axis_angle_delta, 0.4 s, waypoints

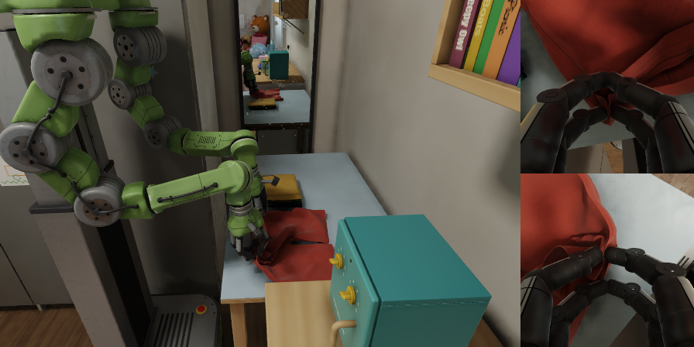R 389 -139 826, 13 0 -99, -89 -45 -12, 0, tips 19 -9 145, 18 5 143, -18 5 143, -18 -5 143. L 415 46 833, 15 3 -99, -30 -95 -7, 0, tips 19 4 147, 18 -5 147, -18 -6 143, -18 10 146. Base. Camera 401 -803 1444, 2 88 -48, 100 -4 -2

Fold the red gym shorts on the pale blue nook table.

right position: -2.5 -0.2 -1.7; rotation: -0.10 0.30 0.95 10.2; thumb: 0.0 3.0 -2.0; index: 0.0 -3.7 -2.9; middle: 0.0 -3.5 -2.7; ring: 0.0 3.5 -2.7
left position: -2.1 -0.1 -1.5; rotation: 0.20 0.97 -0.10 3.3; thumb: 0.0 -3.4 -2.6; index: 0.0 4.7 -4.1; middle: 0.0 3.7 -2.8; ring: 0.0 -4.3 -3.4
base: 0.0 0.0 0.0
